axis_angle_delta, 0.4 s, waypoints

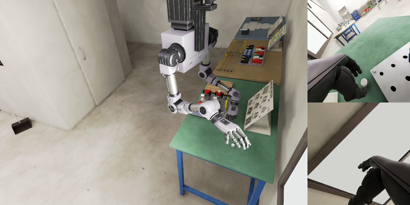R 535 -313 405, 51 -19 -84, 85 -7 53, 96, tips 15 -12 123, 26 105 124, 5 106 125, -16 106 122, -40 102 103. L 275 222 23, 0 1 -100, -25 97 1, 38, tips 15 -20 124, 23 -73 126, 5 -73 125, -11 -40 66, -27 -38 59. Base. Camera 728 -955 1152, -62 51 -60, 70 70 -13

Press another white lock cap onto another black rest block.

right position: 0.0 0.0 0.0
left position: 0.1 -0.2 -2.6; rotation: -0.69 -0.72 -0.03 0.5; thumb: 0.0 0.0 0.0; index: 0.0 0.0 0.0; middle: 0.0 0.0 0.0; ring: 0.0 0.0 0.0; little: 0.0 0.0 -0.1
base: 0.0 0.0 0.0
